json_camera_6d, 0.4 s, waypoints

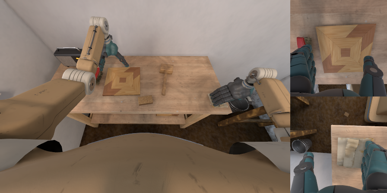R 619 14 729, 9 47 88, -100 5 7, 156, tips 0 -96 180, 43 93 184, 14 93 184, -14 93 184, -43 93 184. L -238 -247 741, 0 48 88, 100 1 0, 156, tips 0 97 180, 43 -93 183, 14 -93 183, -14 -93 183, -43 -93 183. Camera 1571, 0 -48 -88
{"right": {"position": [0.619, 0.014, 0.729], "rotation": [0.010, 0.882, -0.470, -0.996, 0.049, 0.072], "gripper": 0.156, "thumb": [0.000, -0.096, 0.180], "index": [0.043, 0.093, 0.184], "middle": [0.014, 0.093, 0.184], "ring": [-0.014, 0.093, 0.184], "little": [-0.043, 0.093, 0.184]}, "left": {"position": [-0.238, -0.247, 0.741], "rotation": [0.009, -0.879, 0.478, 1.000, 0.008, -0.004], "gripper": 0.156, "thumb": [0.000, 0.097, 0.180], "index": [0.043, -0.093, 0.183], "middle": [0.014, -0.093, 0.183], "ring": [-0.014, -0.093, 0.183], "little": [-0.043, -0.093, 0.183]}}

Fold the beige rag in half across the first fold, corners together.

{"right": {"position": [0.618, 0.017, 0.735], "rotation": [0.010, 0.883, -0.470, -0.996, 0.050, 0.072], "gripper": 0.156, "thumb": [0.000, -0.097, 0.180], "index": [0.043, 0.093, 0.184], "middle": [0.014, 0.093, 0.184], "ring": [-0.014, 0.093, 0.184], "little": [-0.043, 0.093, 0.184]}, "left": {"position": [-0.238, -0.247, 0.741], "rotation": [0.009, -0.878, 0.478, 1.000, 0.008, -0.005], "gripper": 0.156, "thumb": [0.000, 0.097, 0.180], "index": [0.043, -0.093, 0.183], "middle": [0.014, -0.093, 0.183], "ring": [-0.014, -0.093, 0.183], "little": [-0.043, -0.093, 0.183]}}
